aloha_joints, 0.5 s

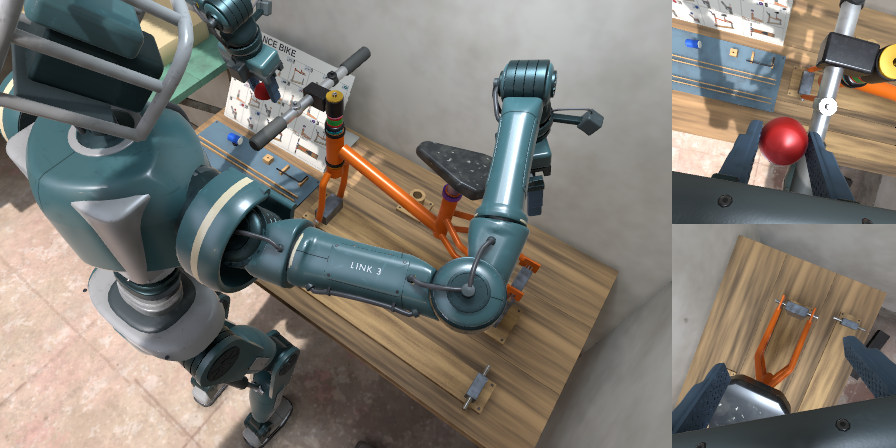R joints 120 78 -97 96 -100 106 70, 428 -509 486, 17 -26 -95, -84 -55 1, 110. L joints 118 20 -89 115 -77 89 94, 360 13 472, 26 0 -97, -2 -100 -1, 42. Torso joints 459. Base. Camera -185 -549 1106, 47 33 -82, 58 -81 0
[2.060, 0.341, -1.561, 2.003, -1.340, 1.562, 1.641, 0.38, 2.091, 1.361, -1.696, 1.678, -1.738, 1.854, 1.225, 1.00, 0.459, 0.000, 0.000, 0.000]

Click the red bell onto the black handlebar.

[2.052, 0.269, -1.563, 1.950, -1.352, 1.550, 1.660, 0.29, 2.091, 1.361, -1.696, 1.678, -1.737, 1.853, 1.224, 1.00, 0.459, 0.000, 0.000, 0.000]
